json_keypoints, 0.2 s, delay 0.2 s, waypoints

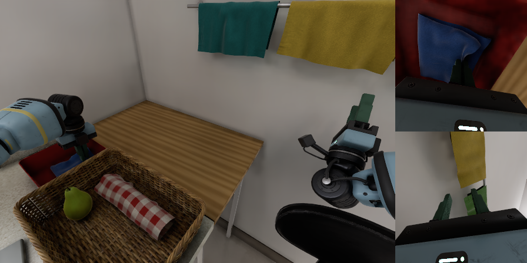R 604 -301 1205, 72 -32 61, -55 26 79, 45. L 578 522 933, -8 4 -100, 91 -41 -9, 4. Base. Head 10 35. Camera 168 15 1392, 81 14 -57, 17 -99 0
{"right": {"points": [517.0, -262.3, 1131.1, 621.5, -309.6, 1179.1, 585.6, -292.6, 1230.3]}, "left": {"points": [586.7, 516.8, 1052.4, 588.4, 516.6, 931.8, 566.8, 526.5, 933.8]}, "base": [0.0, 0.0, 0.000], "head": [0.173, 0.610]}

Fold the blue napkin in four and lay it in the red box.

{"right": {"points": [517.5, -261.2, 1133.2, 622.3, -309.0, 1180.0, 586.7, -292.5, 1231.5]}, "left": {"points": [587.7, 516.7, 1051.9, 596.0, 513.0, 930.6, 560.0, 529.6, 934.2]}, "base": [-0.2, -0.1, 0.000], "head": [0.172, 0.607]}
